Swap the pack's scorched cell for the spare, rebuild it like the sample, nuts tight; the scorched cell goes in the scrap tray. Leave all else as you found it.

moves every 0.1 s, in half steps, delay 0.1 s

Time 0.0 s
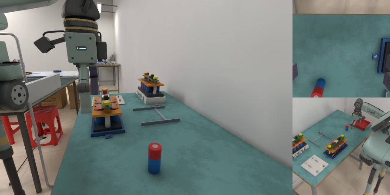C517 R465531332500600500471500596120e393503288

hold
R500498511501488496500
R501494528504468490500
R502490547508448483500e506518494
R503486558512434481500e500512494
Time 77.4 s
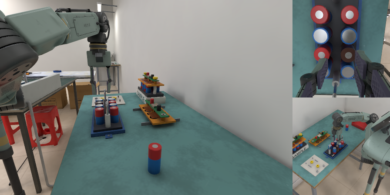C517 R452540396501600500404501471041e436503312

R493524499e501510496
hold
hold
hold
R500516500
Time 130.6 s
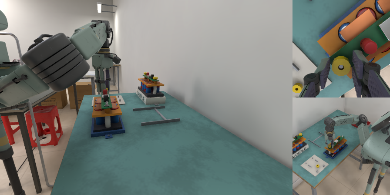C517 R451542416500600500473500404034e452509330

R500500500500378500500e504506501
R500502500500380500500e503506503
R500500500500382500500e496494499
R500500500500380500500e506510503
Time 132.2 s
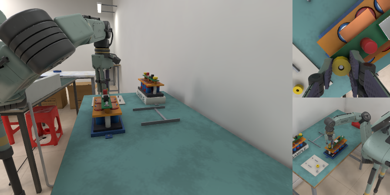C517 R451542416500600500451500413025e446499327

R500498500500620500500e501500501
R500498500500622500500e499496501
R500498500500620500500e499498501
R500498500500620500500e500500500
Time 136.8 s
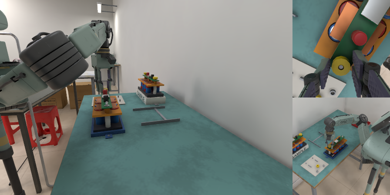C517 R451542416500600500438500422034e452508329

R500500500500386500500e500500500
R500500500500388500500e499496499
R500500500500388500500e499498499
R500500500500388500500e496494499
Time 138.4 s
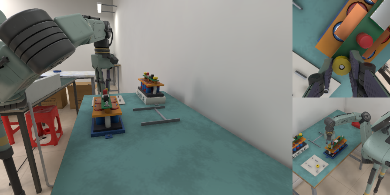C517 R451542416500600500434501425025e446499327

R499500499500596500500e500500500
R499500499499580501500e501502501
R499500499499574501500e501500501
R499500499500570500500e503504503
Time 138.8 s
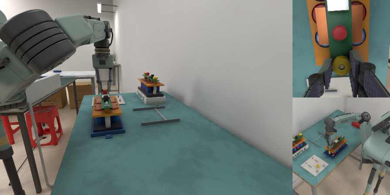C517 R451542416500600500401500484025e446499327

R499500499500570500500e501502501
R499500499500572500500
R500500500500572500500e499498501
R500500500500570500500e501502501
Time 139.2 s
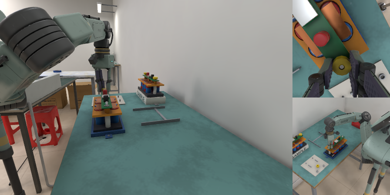C517 R451542416500600500406500535025e446499327

R500500500500570500500e506508503
R500500500500568500500
R500500500500554500500e500498500
R499500501500536500500e507508504
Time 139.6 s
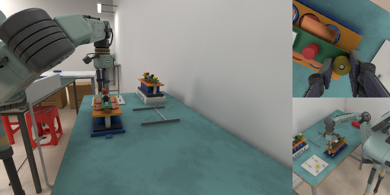C517 R451542416500600500434500575025e446499327

R500500500500494500500e497498500
hold
hold
hold
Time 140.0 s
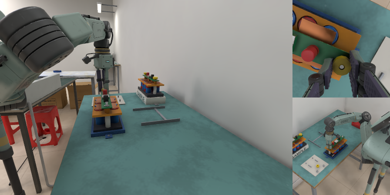C517 R451542416500600500435500576025e446499327

hold
R500500500500524500500e511514503
R500500500500550500500
R500500500500564500500e501502501
R500500500500562500500e501504501
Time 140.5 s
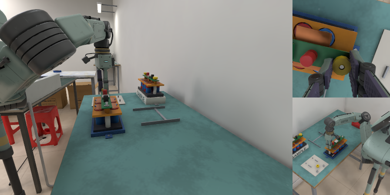C517 R451542416500600500454500589025e446499327

R500500500500540500500
R500500500500518500500
hold
hold
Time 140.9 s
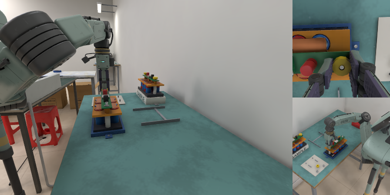C517 R451542416500600500475500597024e446500327

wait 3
R500502500
hold
hold
R500502500499522499500
R500502500499540499500e499496501
R500500500500550500500e506506503
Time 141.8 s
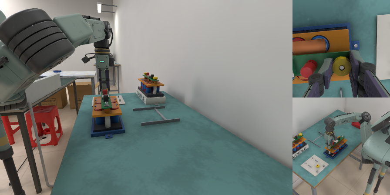C517 R451542416500600500485500599025e446499327

R503500500500546500500
R503500500500530500500
R503500500499514499500
hold
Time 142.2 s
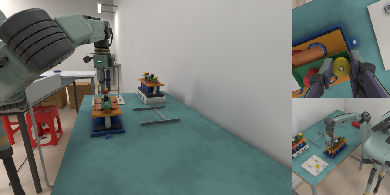C517 R451542416500600500509500600024e446499327

hold
R503500497500516500500
R503500497500528500500e500502500
R503500497499534499500e509512503
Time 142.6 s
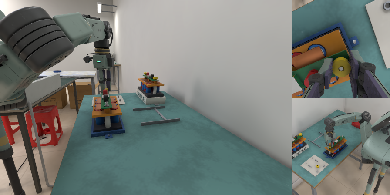C517 R451542416500600500516500599024e446498327

R503500500499532499500
R501500499500522500500
R503500497
hold
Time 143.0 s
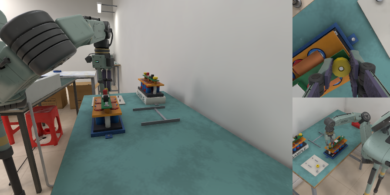C517 R451542416500600500531500595024e447500328

hold
R500500500500500500500
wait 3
R500500500500500500512
hold
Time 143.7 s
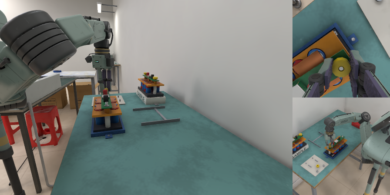C517 R451542416500600500531500595024e447500328

hold
hold
R501492499500502500500
R501476499500504500500
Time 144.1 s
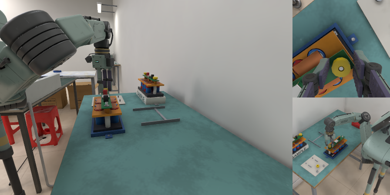C517 R451542416500600500531500595036e447500328

R500462503500494500503
R493458519499466499500
R487466537499438499500
R477486558500416500500e542518568
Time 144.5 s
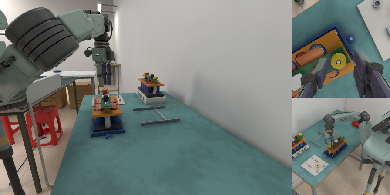C517 R450535418500600500517500599039e447498330

R472506570500404500500e548528580
R472524573500400500500e548538585
R473534568500400500500e543546583
R473544566500398500500e527528567
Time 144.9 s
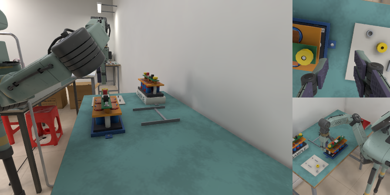C517 R445537433500600500449500586040e457504346

R474548561500398500500e520522560
R474552561500396500500e515518559
R477552561501398501500e512520556
R479550557501402501500e513528559
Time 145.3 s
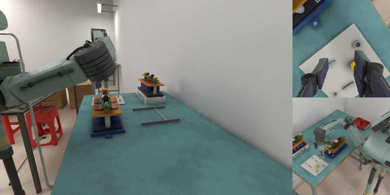C517 R439547446500600499404500529040e462509361

R477544553501412501500e508518549
R482536541503436500500e499500538
R491522527501464499500e499498521
hold
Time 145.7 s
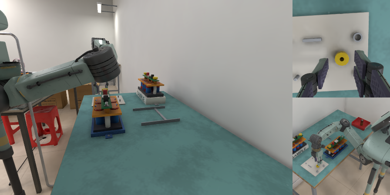C517 R435556456500600500404500474040e463512371

hold
hold
hold
R500516500
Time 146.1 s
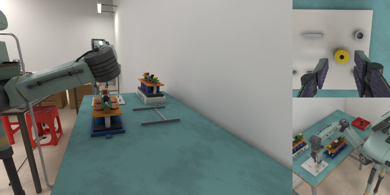C517 R435556457500600500404500470040e463512373

R499532499
R499538499
R500536500
R499530501
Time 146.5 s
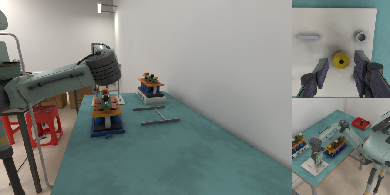C517 R435563457500600500404500471040e464515373

R499522501
hold
hold
hold
